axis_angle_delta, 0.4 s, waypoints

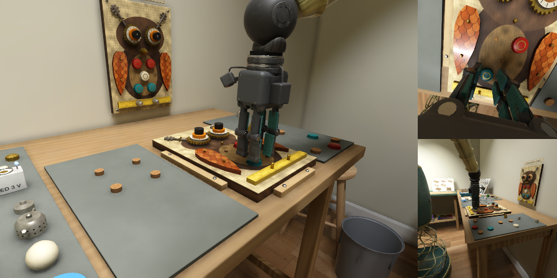R 550 -168 834, 0 0 -100, -2 -100 0, 33. Camera 288 202 1008, 69 -64 -34, -67 -74 3

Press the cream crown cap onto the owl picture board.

position: 3.5 -6.8 2.6; rotation: -0.17 0.10 -0.98 0.7; gripper: 3.7
